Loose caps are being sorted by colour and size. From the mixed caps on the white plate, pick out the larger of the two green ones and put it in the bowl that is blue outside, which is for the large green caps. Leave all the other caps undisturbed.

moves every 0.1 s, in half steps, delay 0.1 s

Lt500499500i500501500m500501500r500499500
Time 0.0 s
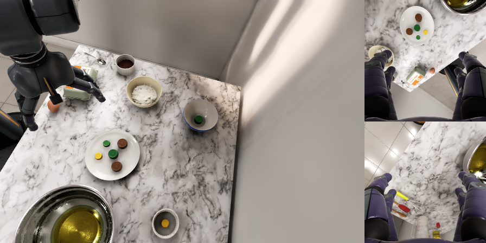C562 R382642201500600500584500555151t522413676i522587676m478587676r478413676e275591215 L439629324500600500416500446151t522588676i522412676m478412676r478588676e416609417

L502504499499502498500t500491500i500509500m500509500r500491500
L505510496497506499500t500488500i500512500m500512500r500488500
L512522492495512498500t500489500i500511500m500511500r500489500
L519534487490516495500t500493500i500511500m500511500r500489500e490520508
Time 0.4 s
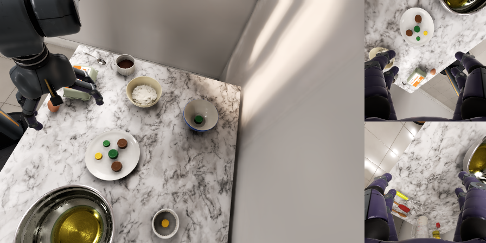C562 R382642201500600500584500555151t522413676i522587676m478587676r478413676e275591215 L440630323501600498414500448135t522577676i522423676m478423676r478577676e415609417

L524544483487520494500t500495500i500511500m500511500r500489500e487532511
L528548482487524492500t500495500i500511500m500511500r500489500e487538511
L528552482485526493500t500494500i500511500m500511500r500489500e484540510
L528552482485526494500t500493500i500511500m500511500r500489500e484544510
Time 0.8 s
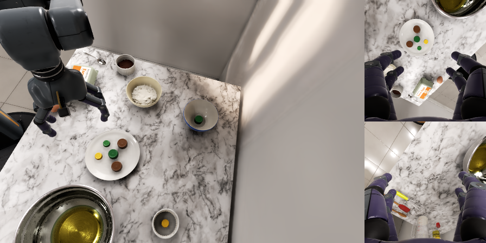C562 R382642201500600500584500555151t522413676i522587676m478587676r478413676e275591215 L445640319504599489407500463113t522569676i522436676m478436676r478564676e413614419

L530550483483526495500t500492500i500511500m500511500r500489500e482546508
L528554484483526495500t500491500i500512500m500512500r500488500e480542509
L526552484483526495500t500491500i500512500m500512500r500488500
L527554486484524497500t500491500i500512500m500512500r500488500
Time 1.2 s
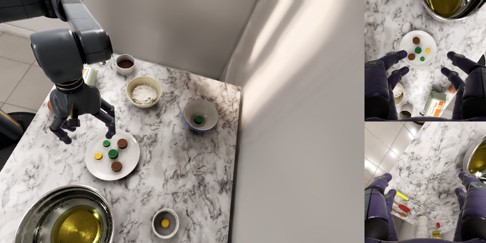C562 R382642201500600500584500555151t522413676i522587676m478587676r478413676e275591215 L452653314504597476401500485085t522557676i522453676m478453676r478547676e409625421

L525556487483524500500t500491500i500512500m500512500r500488500
L526558489483526500500t500490500i500511500m500511500r500489500e481534507
L522558490483526500500t500488500i500505500m500505500r500495500e482540502
L520558491483524500500t500488500i500504500m500504500r500496500
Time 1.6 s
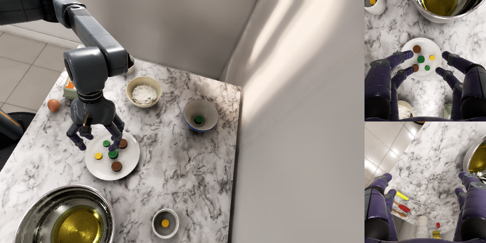C562 R382642201500600500584500555151t522413676i522587676m478587676r478413676e275591215 L457664311499594466400499502062t522546676i522465676m478465676r478535676e407629422

L516560492483524500500t500497500
L513558495485524501500t500492498i500515496m500515496r500485496
L508552499485520501500t500495500i500501500m500501500r500499500
L504544501488516502500t500490498i500510497m500510497r500490497
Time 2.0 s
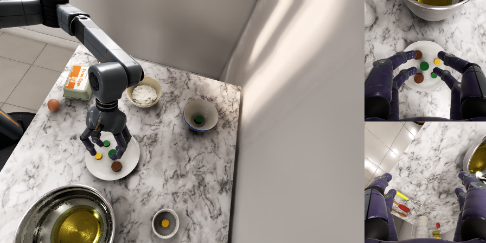C562 R382642201500600500584500555151t522413676i522587676m478587676r478413676e275591215 L460677309490589456402500521043t522535675i522473674m478473674r478527674e404634422

L503534501492512501500t500499501i500494502m500494502r500506502
L502522499494508500500r500506501
L498512501498506501500
Lt500501500i500497500m500497500
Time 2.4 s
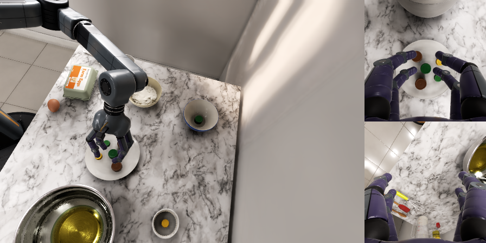C562 R382642201500600500584500555151t522413676i522587676m478587676r478413676e275591215 L461683309486587452404500529044t522532676i522469676m478469676r478531676e403637422

L500500500500500500500
hold
hold
L498504501
L497510499
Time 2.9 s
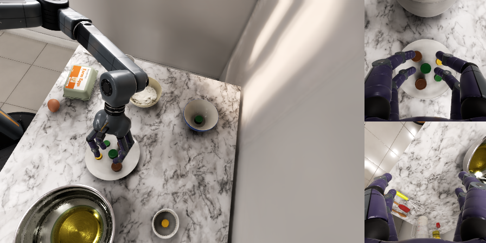C562 R382642201500600500584500555151t522413676i522587676m478587676r478413676e275591215 L461684309485587452404500529046t522533676i522468676m478468676r478533676e403637422

L497518497
L497524497
L499526498
L500528500
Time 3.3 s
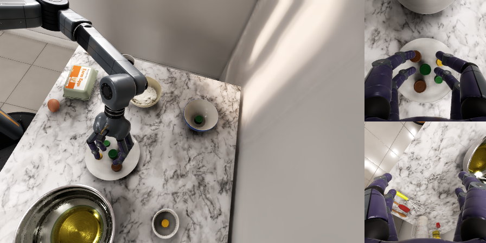C562 R382642201500600500584500555151t522413676i522587676m478587676r478413676e275591215 L460688309485587452404500529046t522533676i522467676m478467676r478533676e403637422

L500524500
L498518501
L498514501
L500510500
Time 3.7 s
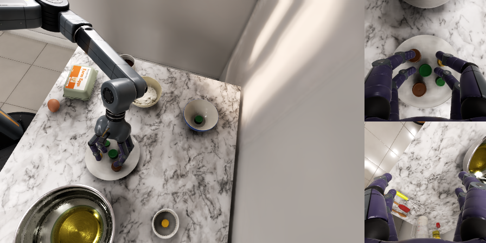C562 R382642201500600500584500555151t522413676i522587676m478587676r478413676e275591215 L460693309485587452404500529046t522533676i522467676m478467676r478533676e402638422

hold
L500500500
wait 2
Lt500495500i500505500m500505500r500495500
hold
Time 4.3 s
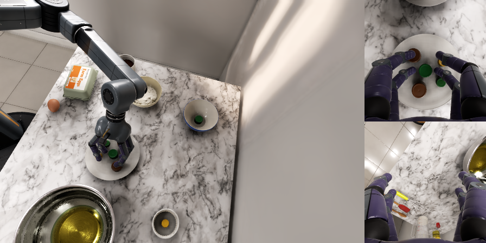C562 R382642201500600500584500555151t522413676i522587676m478587676r478413676e275591215 L460694309485587452404500529046t522533676i522468676m478468676r478533676e402638422

L500500500t500495500i500505500m500505500r500495500
Lt500499500i500501500m500501500r500499500
Lt500495499i500507499m500506499r500494499
Lt500491497i500513496m500513496r500487496
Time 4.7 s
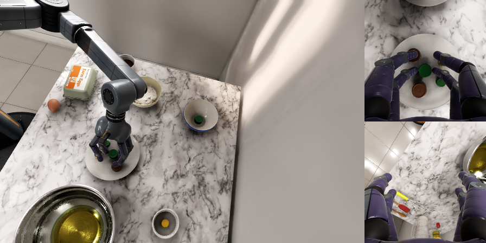C562 R382642201500600500584500555151t522413676i522587676m478587676r478413676e275591215 L460694309485587452404500529035t522527676i522473676m478472676r478528676e402638422

Lt500487496i500518494m500518494r500482494
Lt500503501i500496501m500500501r500500501
L500498500
L500492500i500489504
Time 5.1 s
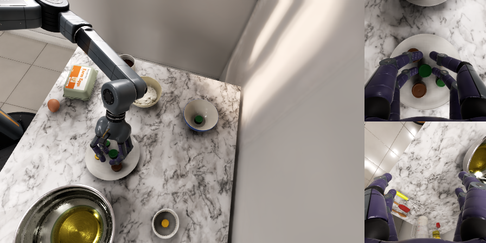C562 R382642201500600500584500555151t522413676i522587676m478587676r478413676e275591215 L460694309485587452404500529020t522521674i522482674m478474676r478526676e402638422

L500484500
L500472500
L498462501r500498500e503490503
L498454501e503490503
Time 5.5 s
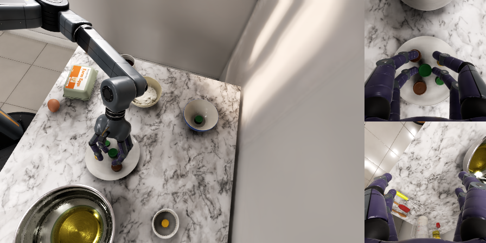C562 R382642201500600500584500555151t522413676i522587676m478587676r478413676e275591215 L460688309485587452404500529032t522525676i522475676m478473677r478527677e402637422

L500450500m500502499r500498499e504492501
L500454500r500498499e504494499
L499464498r500498499e506494498
L499474498m500502499e504496499
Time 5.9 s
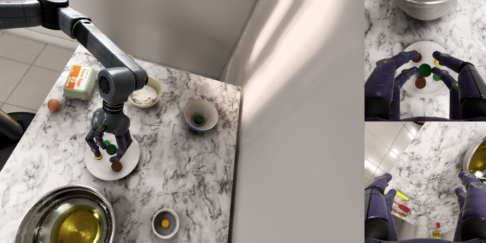C562 R382642201500600500584500555151t522413676i522587676m478587676r478413676e275591215 L460679309486587452404500529032t522525676i522475676m478474676r478526676e403636422

L500484500r500497499e502498499
L500490500m500503499e501498502
Lm500503500e501498502
hold
